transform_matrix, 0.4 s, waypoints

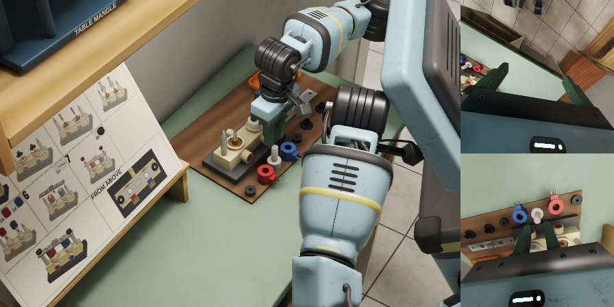R 510 -196 95, 0 0 -100, 40 92 0, 26. L 331 155 301, 0 0 -100, 0 100 0, 110. Base. Camera 320 846 1110, 19 -68 -71, -97 -26 -1
right matrix: -0.916 0.402 -0.001 0.510 0.402 0.916 0.004 -0.196 0.002 0.003 -1.000 0.095; gripper: 0.026
left matrix: -1.000 0.000 0.000 0.331 0.000 1.000 0.000 0.155 0.000 0.000 -1.000 0.301; gripper: 0.110
base: 0.000 0.000 0.000

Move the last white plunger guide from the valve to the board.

right matrix: -0.916 0.402 -0.002 0.550 0.402 0.916 0.004 -0.233 0.003 0.003 -1.000 0.153
